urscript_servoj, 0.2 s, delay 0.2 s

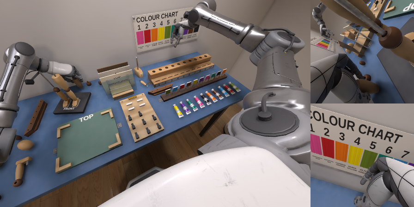R joints 55 77 -43 86 85 -55 35, 741 -483 165, 6 34 -94, 99 -14 1, 19, tips 14 26 134, 16 76 136, 6 47 80, -11 44 71. L joints 60 29 -25 67 82 -83 -81, 793 140 54, 37 -12 -92, 27 96 -2, 17, tips 15 -27 134, 17 -72 135, 7 -47 76, -11 -43 68. Torso joints 576. Base. Head -27 52. Camera 123 -36 507, 54 -28 -79, -45 -89 0
servoj([0.9517, 1.3411, -0.7571, 1.4992, 1.4819, -0.9668, 0.6183]) # right
rq_move(208) # right
set_thumb([0.014, 0.026, 0.134]) # right
set_index([0.016, 0.076, 0.136]) # right
set_middle([0.006, 0.047, 0.080]) # right
set_ring([-0.011, 0.044, 0.071]) # right
servoj([1.0467, 0.5042, -0.4290, 1.1611, 1.4244, -1.4470, -1.4222]) # left
rq_move(214) # left
set_thumb([0.015, -0.027, 0.134]) # left
set_index([0.017, -0.072, 0.135]) # left
set_middle([0.007, -0.047, 0.076]) # left
set_ring([-0.011, -0.043, 0.068]) # left
set_torso([0.576])
set_base([0.000, 0.000, 0.0000])
set_head([-0.4712, 0.9080])

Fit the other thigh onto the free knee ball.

servoj([0.9516, 1.3418, -0.7570, 1.5008, 1.4814, -0.9669, 0.6195]) # right
set_index([0.016, 0.075, 0.136]) # right
servoj([1.0587, 0.5558, -0.3998, 1.3012, 1.4110, -1.4803, -1.2420]) # left
rq_move(250) # left
set_thumb([0.016, -0.041, 0.131]) # left
set_index([0.019, -0.060, 0.132]) # left
set_middle([0.007, -0.047, 0.071]) # left
set_ring([-0.011, -0.044, 0.063]) # left
